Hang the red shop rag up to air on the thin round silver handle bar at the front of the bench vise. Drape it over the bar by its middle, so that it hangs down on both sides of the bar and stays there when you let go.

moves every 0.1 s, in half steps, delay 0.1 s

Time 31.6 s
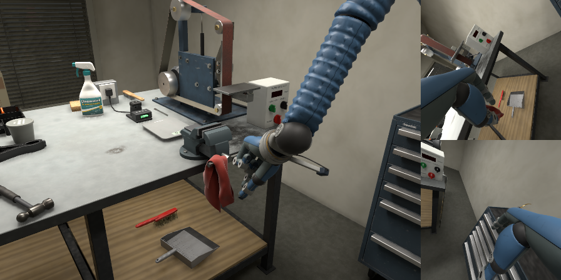C523 R705582479500600500515500599154t526483696i537667699m507668700r478668694e786458402 L523629459459590515494513401018t523460701i534404704m511428601r481431590e595478426

Lt499507500i502497501
Lt499507500
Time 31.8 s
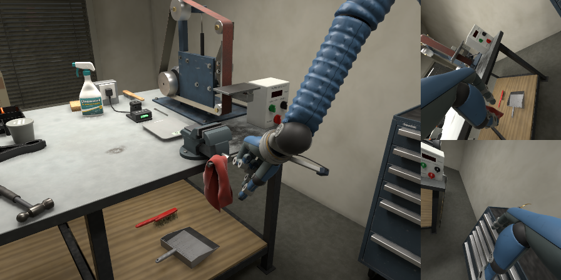C523 R705583479500600500515500599154t526483696i537667699m507668700r478668694e786458402 L523629459459590515494513401023t522465701i535403704m511428601r481431590e595478426

L507492493t499506499
L515486484t499506499i500497500
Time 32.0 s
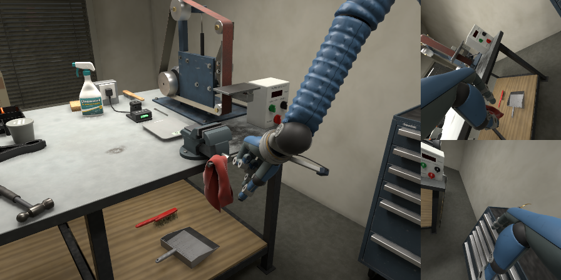C523 R705583479500600500515500599154t526483696i537667699m507668700r478668694e786458402 L523629459459590515494513401028t522469701i536401704m511428601r481431590e595478426

L527478472t499506499i500497500
L534472465t498508499
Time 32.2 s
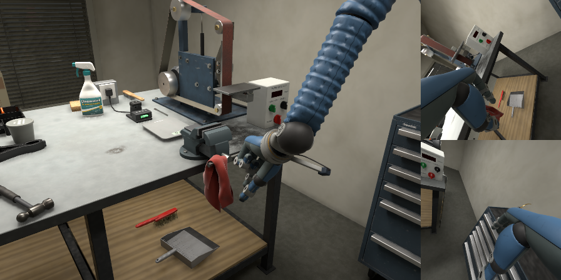C523 R705583479500600500515500599154t526483696i537667699m507668700r478668694e786458402 L525628457459590515494513401032t521472700i536400704m511428601r481431590e595477426

L535466456t498508499i500497500
L531460449t498508499i500497500
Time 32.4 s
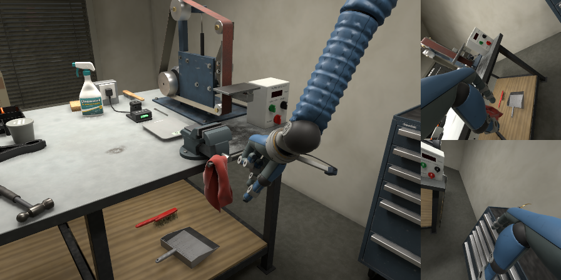C523 R705583479500600500515500599154t526483696i537667699m507668700r478668694e786458402 L528626454459590515494514401038t520477700i536398704m511428601r481431590e597475426

L519452441t499508499
L505444437t499508499i500497500
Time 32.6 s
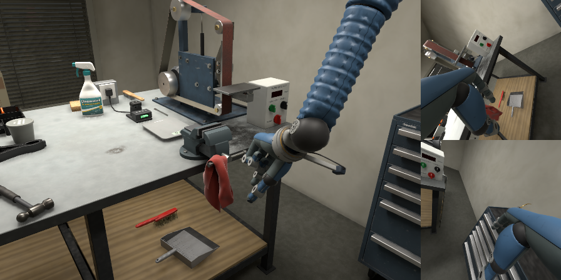C523 R705583479500600500515500599154t526483696i537667699m507668700r478668694e786458402 L530622450458590515494514401044t519481699i536396704m511428601r481431590e598472425

L487436432t499506499i500497500
L471428427
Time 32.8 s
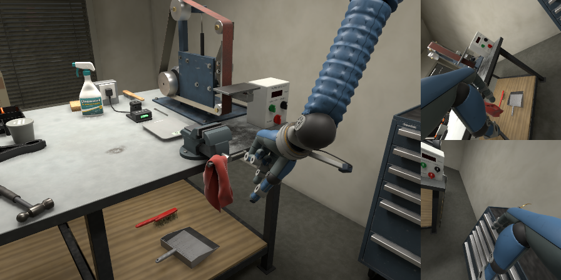C523 R705583479500600500515500599154t526483696i537667699m507668700r478668694e786458402 L530616444458589515494514401050t519487698i536394704m511428601r481431590e598466422

L457422422i501497500
L450420420i500497500
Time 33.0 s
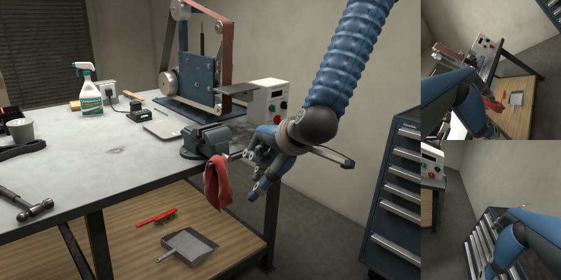C523 R705583479500600500515500599154t526483696i537667699m507668700r478668694e786458402 L528612439458590516493514401052t518488698i536393704m511428601r481431590e597464420

L447422423i500497500
L451426428i500497500
